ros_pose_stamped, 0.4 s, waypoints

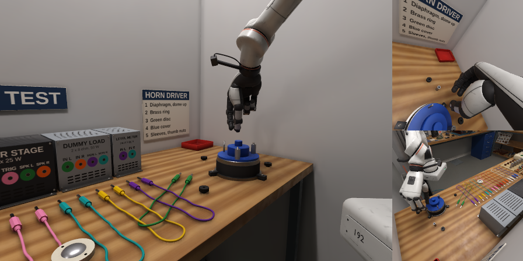R 312 -510 948, 0 -1 -100, 5 -100 0, 22, tips 21 45 176, 34 88 178, 9 88 178, -14 57 94, -30 55 85. Base. Camera 422 260 1038, 4 -99 -14, -100 -4 0
pose: {position: {x: 0.3119, y: -0.5102, z: 0.9476}, orientation: {x: 1.000, y: 0.024, z: -0.002, w: 0.002}}
gripper: {position: 0.0217}
thumb: {thumb_x: 0.0210, thumb_y: 0.0449, thumb_z: 0.1764}
index: {index_x: 0.0340, index_y: 0.0878, index_z: 0.1780}
middle: {middle_x: 0.0086, middle_y: 0.0880, middle_z: 0.1780}
ring: {ring_x: -0.0140, ring_y: 0.0573, ring_z: 0.0938}
little: {little_x: -0.0302, little_y: 0.0554, little_z: 0.0847}
base: {forward: 0.0000, left: 0.0000, turn_left: 0.000}

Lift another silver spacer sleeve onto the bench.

pose: {position: {x: 0.2665, y: -0.4569, z: 0.9408}, orientation: {x: 0.990, y: 0.143, z: -0.002, w: -0.004}}
thumb: {thumb_x: 0.0211, thumb_y: 0.0448, thumb_z: 0.1764}
ring: {ring_x: -0.0141, ring_y: 0.0573, ring_z: 0.0939}
little: {little_x: -0.0296, little_y: 0.0551, little_z: 0.0841}
base: {forward: 0.0000, left: 0.0001, turn_left: 0.000}
